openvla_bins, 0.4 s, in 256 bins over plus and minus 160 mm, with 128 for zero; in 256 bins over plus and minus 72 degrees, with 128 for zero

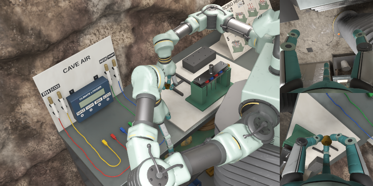R 130 -34 1491, 14 72 68, -70 -41 58, 23, tips 0 -18 146, 18 10 146, -17 10 146. L 56 133 1054, 14 73 67, 50 -64 59, 142, tips 0 82 147, 71 -41 147, -71 -41 147. Base. Camera 1159, -14 -73 -67

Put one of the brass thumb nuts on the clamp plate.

181 93 110 122 101 103 14 128 128 128 128 128 128 128 128 128 128 128 128 128 128 128 255 128 128 128 128 128 128 128 128 128 128 128 128
